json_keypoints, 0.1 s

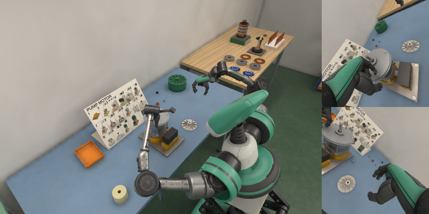R 473 -242 262, 0 0 -100, 98 18 0, 47, tips 15 16 124, 24 78 126, 6 78 125, -10 40 66, -21 39 59. L 540 104 212, -1 -1 -100, -71 71 0, 21, tips 15 -22 125, 15 -72 125, 6 -44 74, -10 -41 66, -21 -39 60. Base. Camera -33 683 1056, 51 -55 -66, -75 -66 -3
{"right": {"points": [473.3, -241.5, 382.0, 440.1, -247.5, 262.1, 506.2, -235.7, 262.0], "thumb": [15.3, 15.9, 124.0], "index": [23.8, 78.0, 125.6], "middle": [6.0, 78.2, 125.1], "ring": [-10.2, 40.2, 66.0], "little": [-21.4, 38.9, 59.4]}, "left": {"points": [541.6, 105.3, 332.0, 525.7, 118.7, 212.0, 554.9, 89.6, 212.0], "thumb": [15.4, -21.8, 124.6], "index": [15.2, -72.3, 125.5], "middle": [6.5, -43.7, 74.4], "ring": [-9.8, -40.5, 66.0], "little": [-21.0, -39.4, 59.5]}, "base": [0.0, 0.0, 0.000]}

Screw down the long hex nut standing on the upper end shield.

{"right": {"points": [473.3, -241.5, 382.0, 440.1, -247.5, 262.0, 506.3, -235.8, 261.9], "thumb": [15.1, 16.1, 124.0], "index": [23.9, 77.9, 125.5], "middle": [6.0, 78.1, 125.1], "ring": [-10.3, 40.1, 65.2], "little": [-21.0, 38.9, 59.5]}, "left": {"points": [536.2, 105.0, 331.5, 520.2, 118.4, 211.5, 549.2, 89.5, 211.4], "thumb": [15.5, -22.0, 124.6], "index": [15.3, -71.4, 125.3], "middle": [6.4, -43.8, 74.6], "ring": [-9.9, -40.8, 65.8], "little": [-21.1, -39.4, 59.3]}, "base": [-0.1, 0.0, 0.000]}
